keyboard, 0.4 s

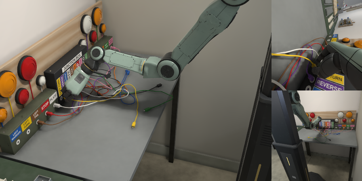R -332 822 1242, -56 76 32, -37 12 -92, 0, tips 19 43 148, 22 70 150, 8 54 76, -13 51 67. Base. Camera 880, -1 54 84, 100 1 0

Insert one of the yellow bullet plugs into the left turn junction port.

> a2 f3 w1
